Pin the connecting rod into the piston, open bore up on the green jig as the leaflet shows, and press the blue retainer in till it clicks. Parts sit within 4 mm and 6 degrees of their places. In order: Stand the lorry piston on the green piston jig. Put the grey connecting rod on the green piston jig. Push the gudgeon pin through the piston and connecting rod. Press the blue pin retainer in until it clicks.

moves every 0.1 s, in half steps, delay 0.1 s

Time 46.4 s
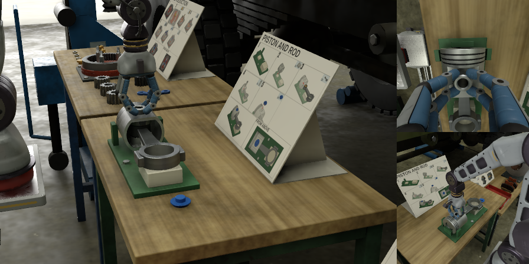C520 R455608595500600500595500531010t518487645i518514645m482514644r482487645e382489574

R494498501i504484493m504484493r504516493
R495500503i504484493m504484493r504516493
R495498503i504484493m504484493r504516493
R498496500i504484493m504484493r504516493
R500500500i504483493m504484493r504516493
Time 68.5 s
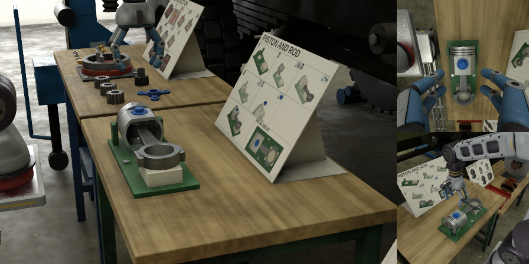C520 R455579596500600498595501532067t518458647i518542646m482542646r482458647e369488570

hold
hold
hold
hold
hold
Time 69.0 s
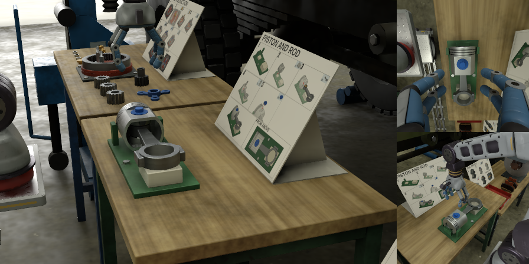C520 R455579596499600498595501532067t518458647i518542646m482542646r482458647e370488570

hold
hold
hold
hold
hold
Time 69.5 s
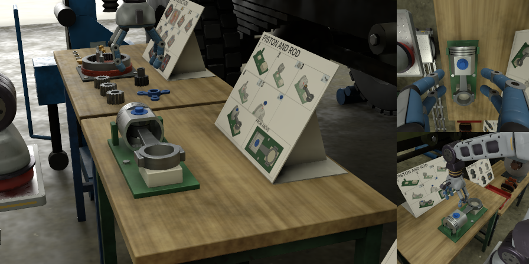C520 R455579596499600498595501532067t518458647i518542646m482542646r482458647e370488570

done
